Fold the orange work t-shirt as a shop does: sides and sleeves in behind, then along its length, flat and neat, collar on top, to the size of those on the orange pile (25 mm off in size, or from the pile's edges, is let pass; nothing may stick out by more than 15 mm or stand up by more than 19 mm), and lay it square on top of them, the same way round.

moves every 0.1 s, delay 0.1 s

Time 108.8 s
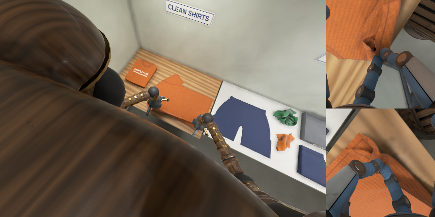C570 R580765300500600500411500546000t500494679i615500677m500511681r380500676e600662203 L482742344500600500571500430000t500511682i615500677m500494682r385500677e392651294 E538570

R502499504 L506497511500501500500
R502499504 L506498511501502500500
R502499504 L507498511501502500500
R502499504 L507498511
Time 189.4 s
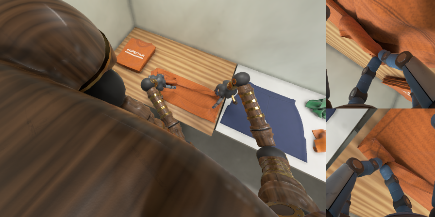C570 R612699351508598517411500546000t500491679i615500677m500510680r385500677e625641237 L496694378530577557465564432000t500507680i615500677m501489679r385500677e523643245 E538570

L497502497
R499499499 L497502497
L497502497
R499499499499500500500
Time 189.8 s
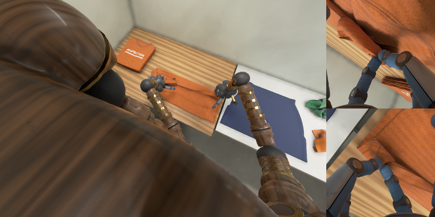C570 R612699351508598516411500546000t500491679i615500677m500510680r385500677e625640238 L495695377530577557465564432000t500507680i615500677m501489679r385500677e522642245 E538570

L498501499
L498501499
hold
hold
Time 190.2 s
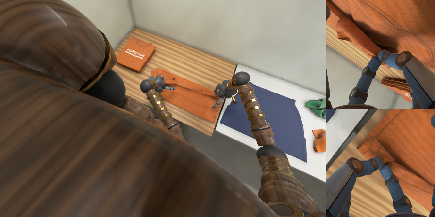C570 R612699351508599515411500546000t500491679i615500677m500510680r385500677e625640238 L495695377530577557465564432000t500507680i615500677m501489679r385500677e522642244 E538570

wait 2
R498498499499500501500t500518487i506500497m500473479r494500497
Rt500497497i519500490m500496492r483500491
R499498499498500501500t500482500i528500483m500517499r478500487
R499497499t500481501i520500487m500522501r481500487
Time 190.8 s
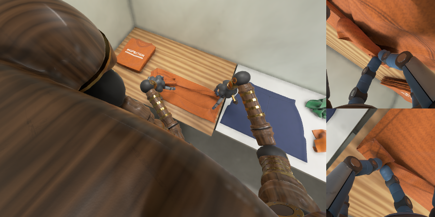C570 R612698350507599514411500546002t500489677i628500671m500510676r373500672e625640238 L495695377530577557465564432000t500507680i615500677m501489679r385500677e522642244 E538570

R498497499499500501500t500481501i513500490m500523503r486500489
R498497499499500500500t500491500m500511501r490500492
R499497499499500500500
R499498500498500501500
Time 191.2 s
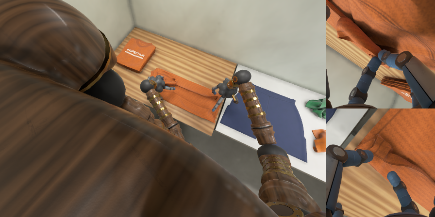C570 R612698350506599512411500546045t500468679i645500658m500533678r354500658e625639239 L495695377530577557465564432000t500507680i615500677m501489679r385500677e522642244 E538570

R499498499
R499498499
R499498499499500500500m500499500
R498497499498500501500
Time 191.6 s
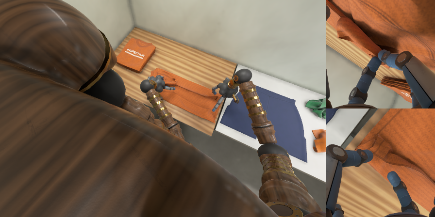C570 R612697349505599510411500546046t500467679i646500658m500533678r353500657e626639240 L495695377530577557465564432000t500507680i615500677m501489679r385500677e522642244 E538570

hold
R499498499499500501500
R499498499498500501500
R498497499
